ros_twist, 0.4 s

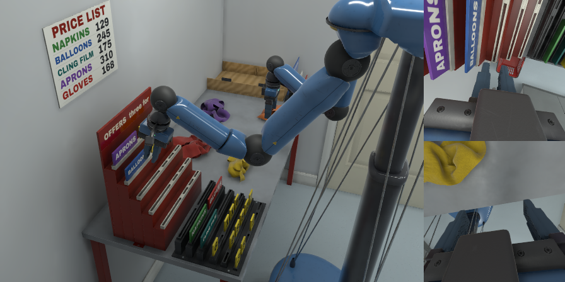R 371 -342 212, 0 0 -100, 0 -100 0, 94. L 609 345 351, 26 -2 -96, -97 0 -26, 18. Base. Camera 66 1286 1097, 28 -79 -54, -94 -34 1

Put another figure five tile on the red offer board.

right_twist: {linear: {x: 0.000, y: 0.000, z: 0.000}, angular: {x: 0.00, y: 0.00, z: 0.00}}
right_gripper: {position: 0.094}
left_twist: {linear: {x: -0.195, y: -0.018, z: -0.092}, angular: {x: 0.02, y: -0.02, z: 0.00}}
left_gripper: {position: 0.018}
cmd_vel: {linear: {x: 0.000, y: 0.000}, angular: {z: 0.000}}
